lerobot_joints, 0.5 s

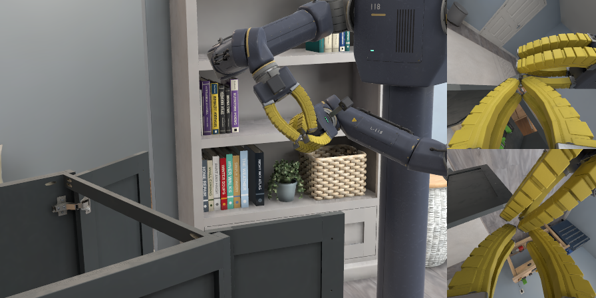R joints 73 13 -69 75 -112 91 163, 642 92 1024, -13 57 -81, -68 54 49, 21. L joints 36 14 -66 112 95 115 89, 627 61 1007, 96 26 -6, 19 -51 84, 1. Camera 1824 972 1341, -70 -68 -23, -69 72 -3
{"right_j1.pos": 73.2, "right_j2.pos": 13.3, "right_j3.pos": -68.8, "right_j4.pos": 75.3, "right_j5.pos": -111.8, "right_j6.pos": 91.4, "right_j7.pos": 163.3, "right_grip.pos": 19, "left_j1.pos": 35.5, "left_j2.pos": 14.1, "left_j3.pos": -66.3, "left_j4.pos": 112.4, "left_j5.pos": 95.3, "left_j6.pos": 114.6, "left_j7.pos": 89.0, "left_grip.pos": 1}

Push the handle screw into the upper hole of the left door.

{"right_j1.pos": 70.4, "right_j2.pos": 10.3, "right_j3.pos": -66.0, "right_j4.pos": 71.5, "right_j5.pos": -108.8, "right_j6.pos": 88.8, "right_j7.pos": 159.7, "right_grip.pos": 18, "left_j1.pos": 30.7, "left_j2.pos": 9.6, "left_j3.pos": -65.3, "left_j4.pos": 106.1, "left_j5.pos": 91.2, "left_j6.pos": 120.9, "left_j7.pos": 87.0, "left_grip.pos": 0}
